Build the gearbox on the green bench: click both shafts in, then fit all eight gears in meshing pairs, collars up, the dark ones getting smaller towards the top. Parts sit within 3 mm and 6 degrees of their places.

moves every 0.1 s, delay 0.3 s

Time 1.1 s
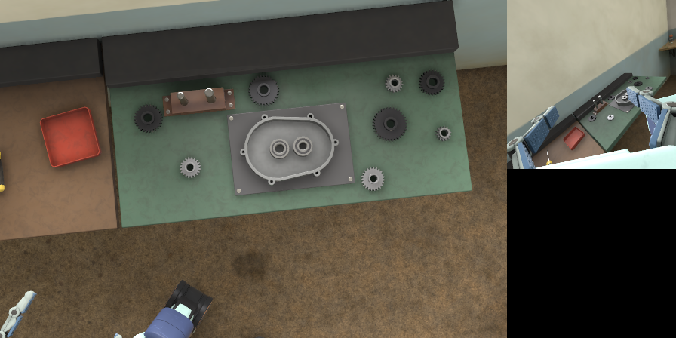C585 R432771219545513588587513453138e413682193

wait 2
R500502500498500501500
R499506501496501502500
R498509502493502503500
R497513503490502504500
R496515502488502505500e517487505
R494518502486502507500e520485505
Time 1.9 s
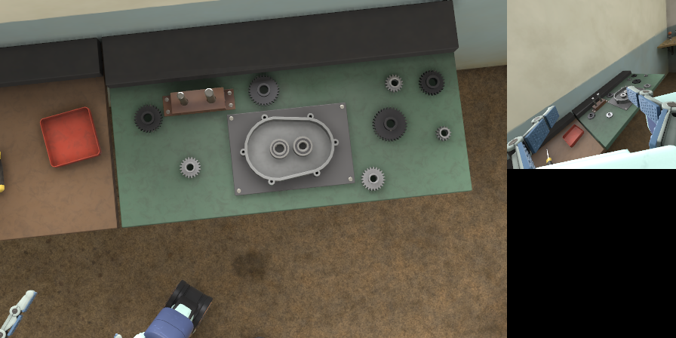C585 R432772220545516588587513452138e414681193

R492521502485504510500e523484507
R494523503485507512500e525485509
R499526503486512516500e526488512
R506529501489521520500
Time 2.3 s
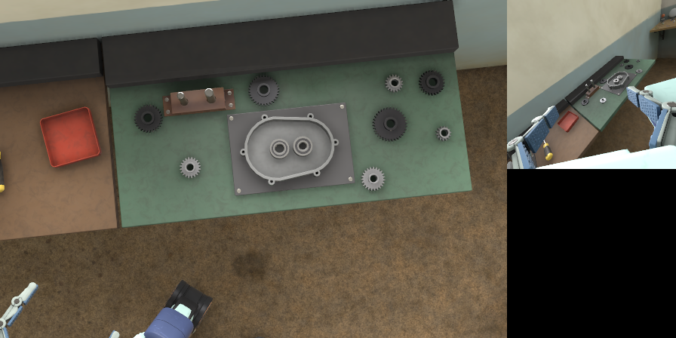C585 R430779221546538580584511447138e421676196

R514533500493532523500
R518536498496542525500
R518537496499550526500e524501527
R513535497501555526500e527502528
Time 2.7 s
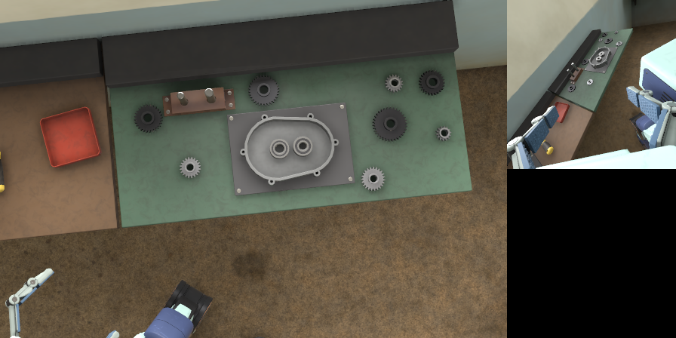C585 R431791222550563560563520425138e431671201

R505533500503557525500e529502526
R499530505505560524500e531502524
R493528513507564523500e534503523
R486526520507568524500e536504522
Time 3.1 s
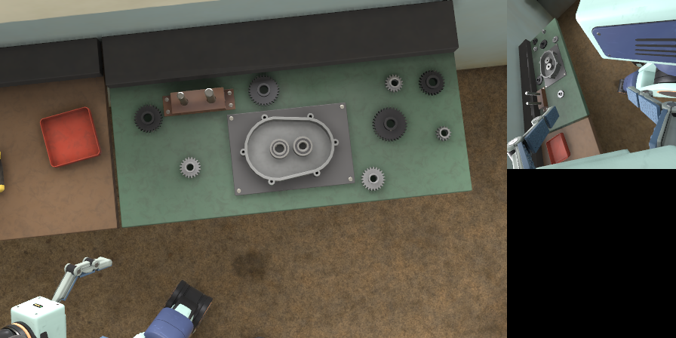C585 R437807221552583519484532407138e440671212

R476524523506569524500e537506521
R466521527504570525500e536509521
R461516531502566526500e534511520
R462509538501564525500e533512519
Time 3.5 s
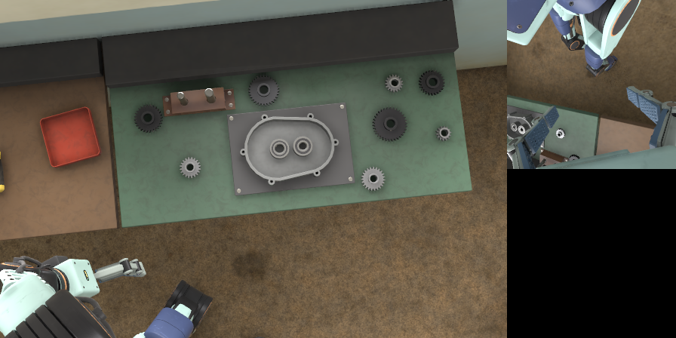C585 R434819227522597490407518469138e454673222

R469502547500562524500e533513517
R480497557500561524500e534513515
R494493562500558523500e534513513
R506491565500557523500e534514511
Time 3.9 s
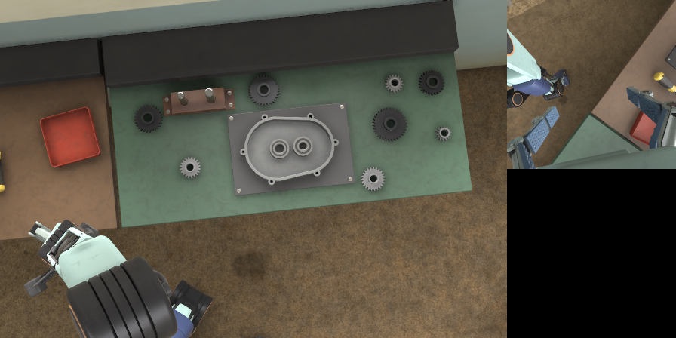C585 R418825242476597495424484563138e469678231

R519489566500554522500e533514508
R531488562501550521500e532512505
R540488558502548520500e530513504
R545489549503543518500e527512503
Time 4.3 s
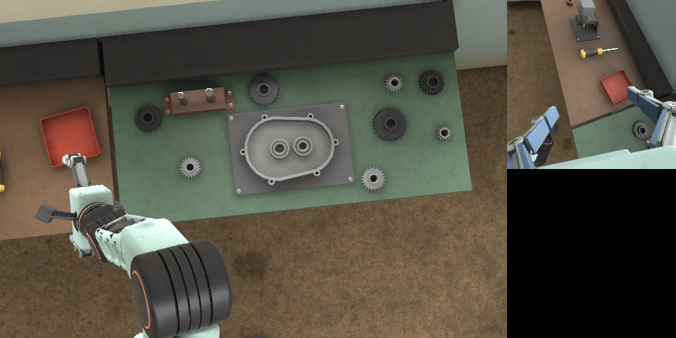C585 R419823270454584529508472596138e483683236

R548489541504539516500e524511501
R550490534504535514500e522510500
R548492526504530512500e519509500
R544493520505526511500e516508500
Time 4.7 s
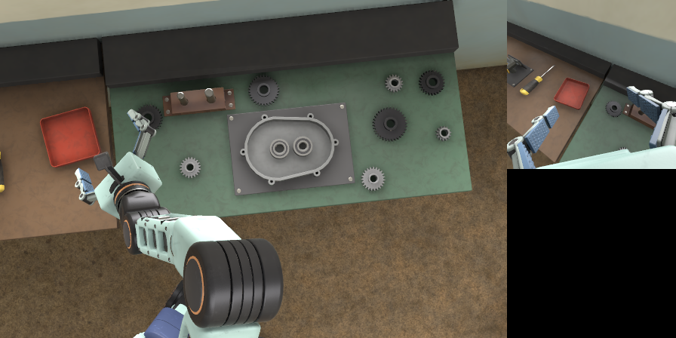C585 R438817294464570561574482565138e496688237

R538494514504521508500e513507499
R531495510503517506500e511506499
R523497507503513505500e507505500
R514499504502508503500e504503501
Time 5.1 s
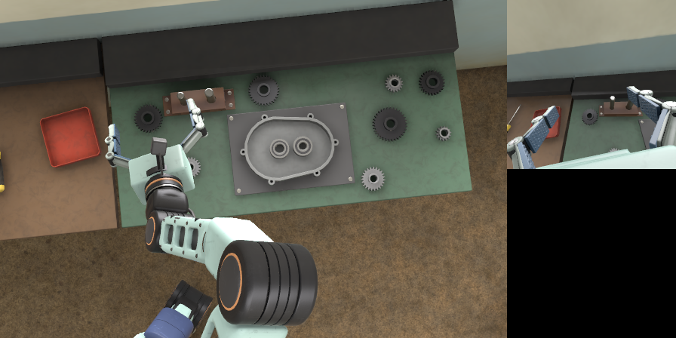C585 R458814304482561578596495526138e506692236

R506499501
R502499500
hold
hold
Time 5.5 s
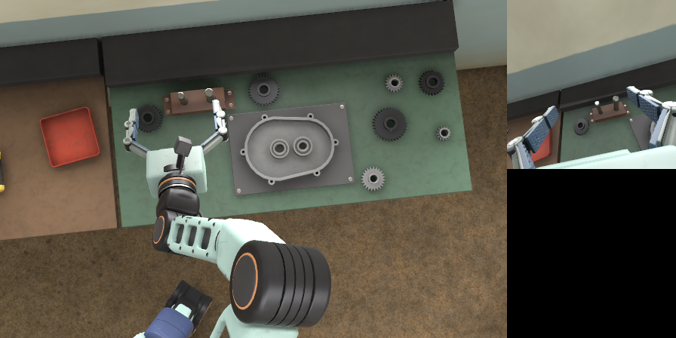C585 R467812306492557582600500509138e509694236

R499501500500500500460
R500504501500500500460
R500509502500500500460
R500513502500500500460
R500514502500500500460
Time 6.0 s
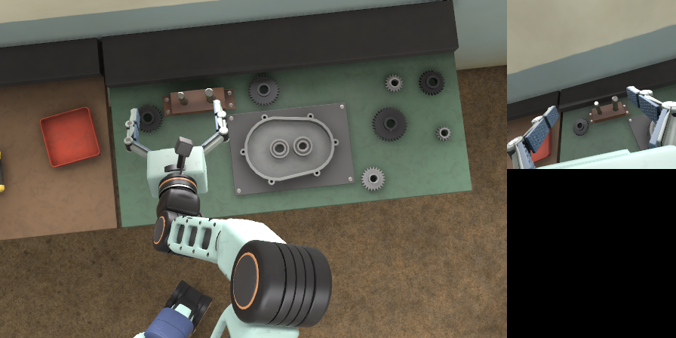C585 R467813306492557582600500509135e510694236

R500515502500500500460
R500515502500500499460
R500516502500500499460
R500517503500500500468
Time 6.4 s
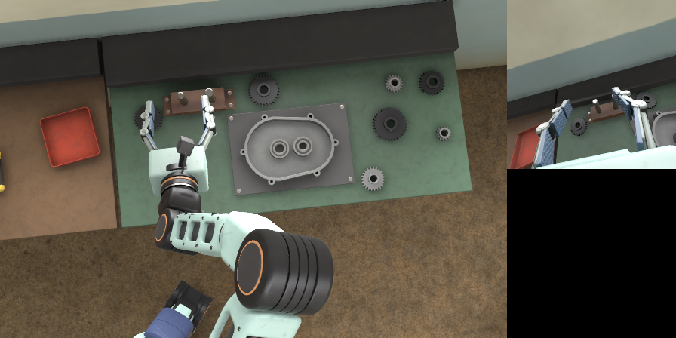C585 R468817307492557582600500509091e511699239

R501520505e499519509
R500523508
R498524511
R499523514
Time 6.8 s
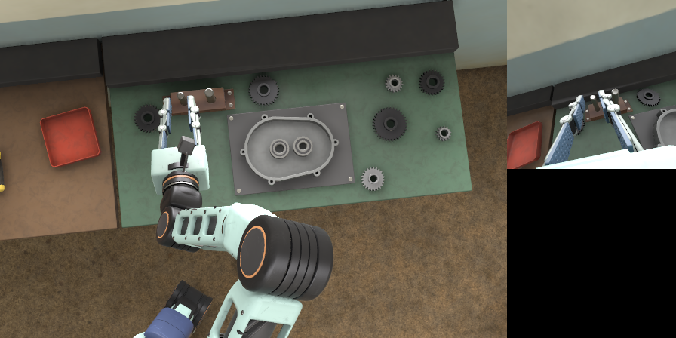C585 R468826309492557582600500509029e511706242

R499517513
R499510509
R499504504
hold
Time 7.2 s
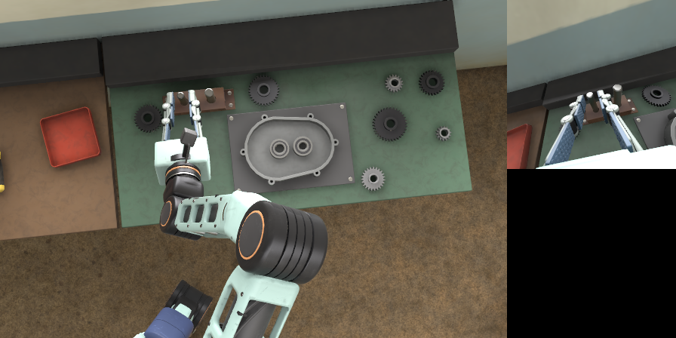C585 R467835313492557582600500510030e511716247

hold
R500500500500500500471
R500500500
hold
hold
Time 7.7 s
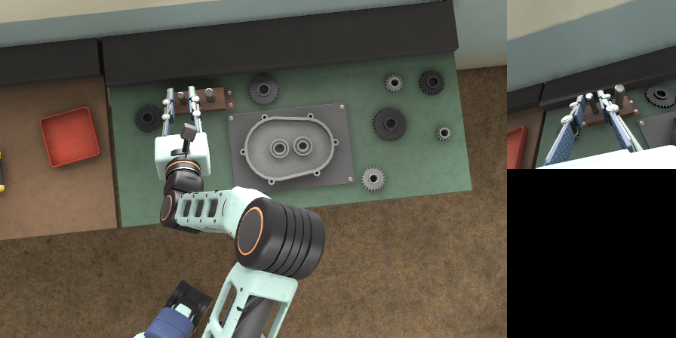C585 R467837316492557582600500510030e510719248

hold
hold
hold
hold
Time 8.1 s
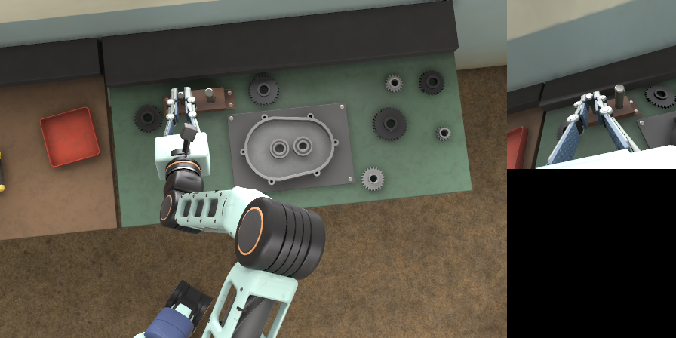C585 R467837316492557582600499510013e510719248

R500494500
R500487500
R500476500
R500468500e495468490
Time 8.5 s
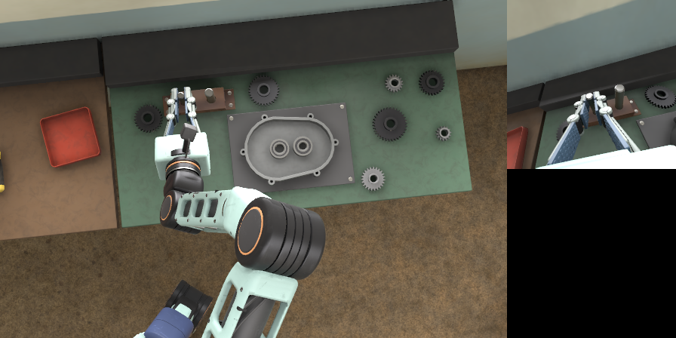C585 R467837316492557582600500510012e510719248

R500464500
R503465499
R517475494
R533486488
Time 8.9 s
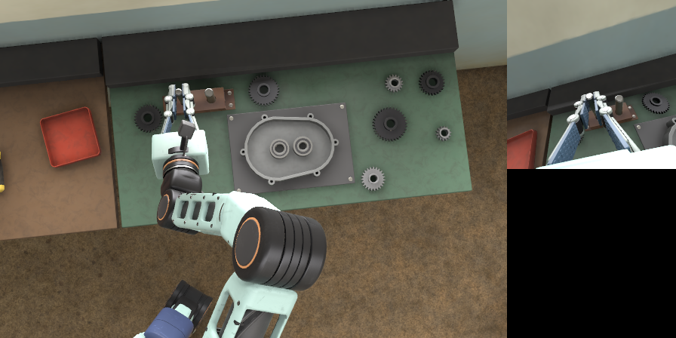C585 R467826316492557582600500510012e510710245

R545497484
R549504482e533499478
R551506481
R551506481
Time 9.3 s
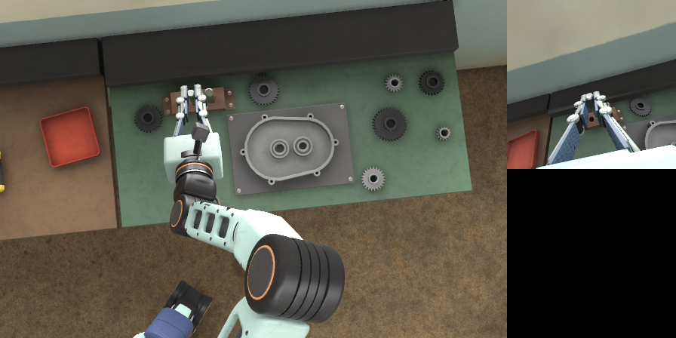C585 R476817312493557582600500509012e514699237

R550507481
R551507481e540509463
R551506481e539509459
R549506482e536511457
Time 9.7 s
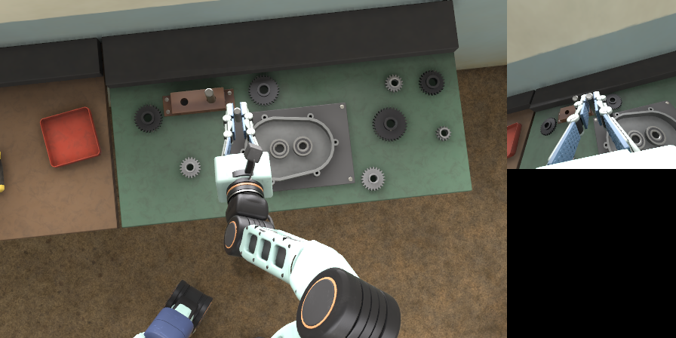C585 R498820303492557582600500509012e529699226

R544508484e533515458
R537510486e526516465
R522511492e515514482
R510511497500501499500e507511495
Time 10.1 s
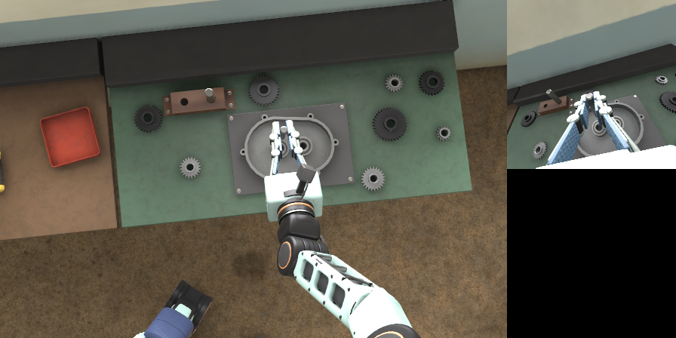C585 R517823295492558581600500510012e545703208

R503507499e502506501
Re500501501
hold
hold
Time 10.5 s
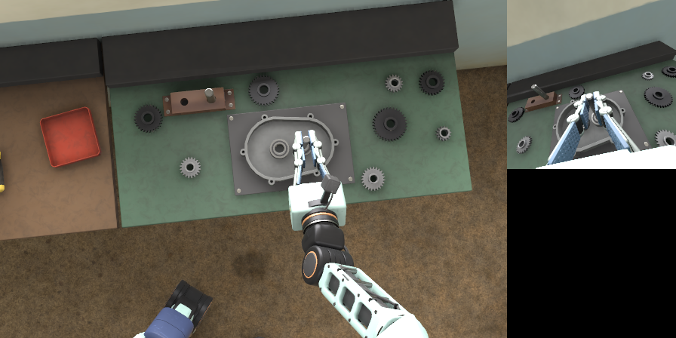C585 R528828291493558581600499509012e553710199

R500504501
R500508501500500501500
R499512500
R500513500
R500515500e502513507
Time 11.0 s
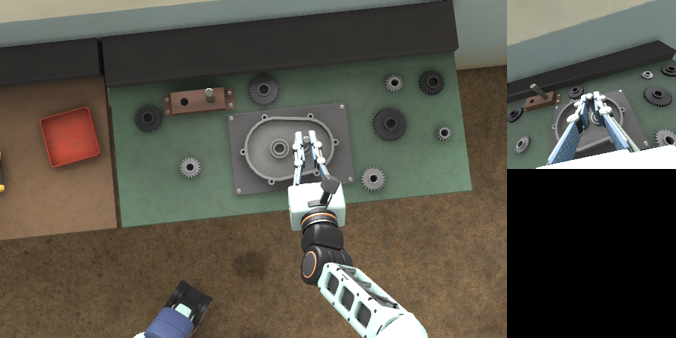C585 R528828291494558581600499509012e553710199

R500517500
R500514500
R500513500
R500513500
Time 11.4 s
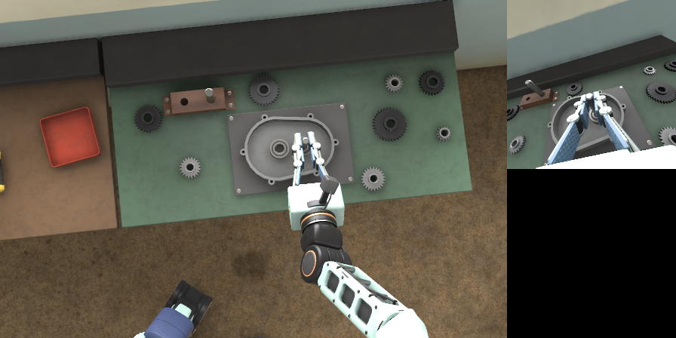C585 R528835291493558581600499509012e555716201

hold
hold
R500509500
R500505500
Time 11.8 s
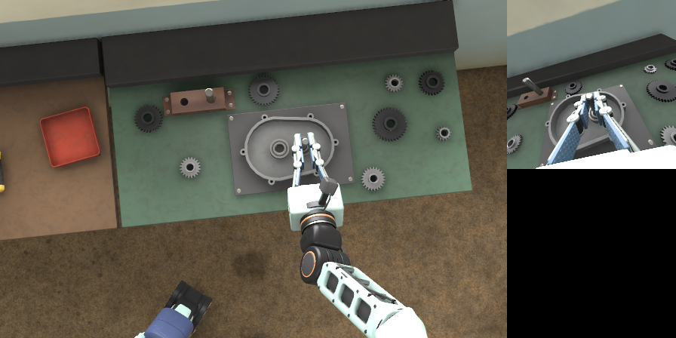C585 R528836291493557582600499509012e555718201

R500501500
R500497500
hold
hold
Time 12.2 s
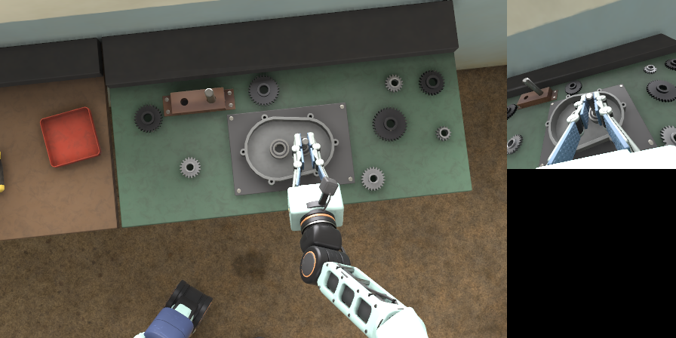C585 R528836291493557582600499509012e555718201

R500497500499500500513
hold
hold
hold
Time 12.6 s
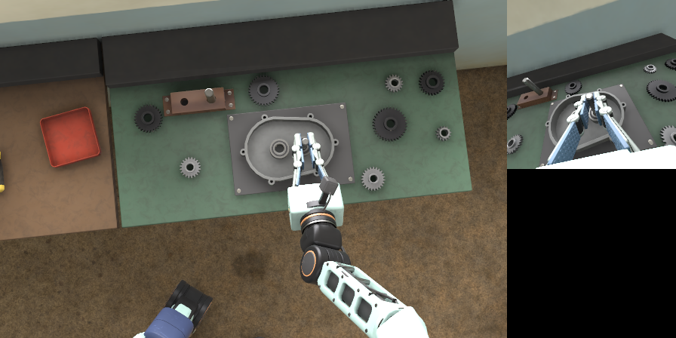C585 R528836291493557582600499509012e555718200

hold
R500500500
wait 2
R500497496
R501492492
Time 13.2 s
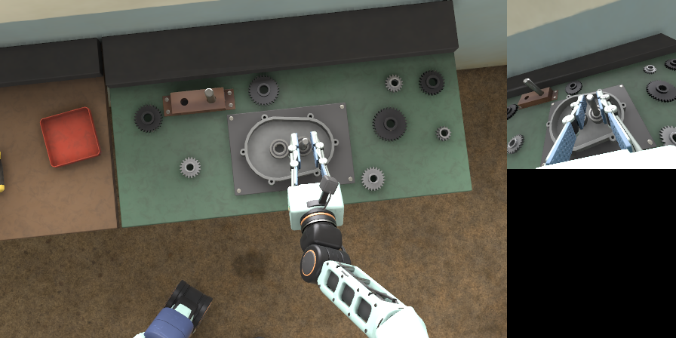C585 R528835291493558581600499509026e555717201

R502483486
R501477481e497476482
R494471481e492469484
R485470487500499500506e487469492
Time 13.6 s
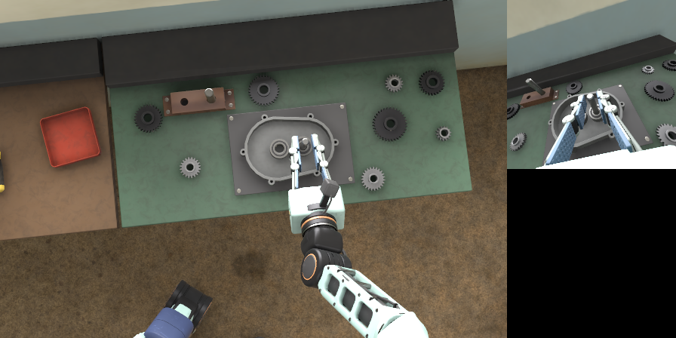C585 R528832289493558581600499509026e555715199

R473477504
R462487519
R456495526
R457498526e477500543
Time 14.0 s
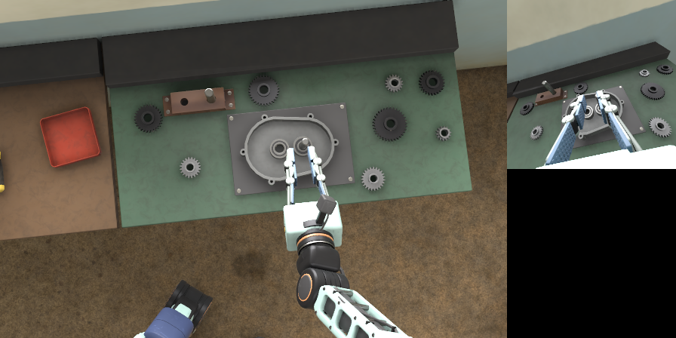C585 R525822282493558581600499509027e551702193

R456501526e475503544
R457506526e476509541
R458512525e477516540
R461517524e478521539
